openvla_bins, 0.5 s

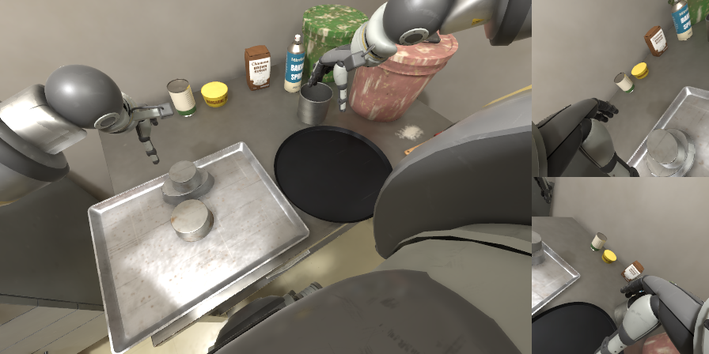R 129 -176 469, 0 55 83, -52 -71 47, 81, tips 13 -10 103, 18 89 104, 3 90 105, -11 90 102, -24 88 86. L -236 -78 468, 0 56 83, 32 79 -53, 81, tips 13 19 98, 18 -94 101, 3 -96 101, -11 -95 100, -24 -93 82. Camera 563, 0 -55 -83

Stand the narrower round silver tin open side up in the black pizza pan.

128 128 128 128 128 128 255 128 128 128 128 128 128 128 128 128 128 128 128 128 128 128 142 158 191 129 158 171 255 128 126 130 128 130 130 128 129 129 128 130 129 128 128 128
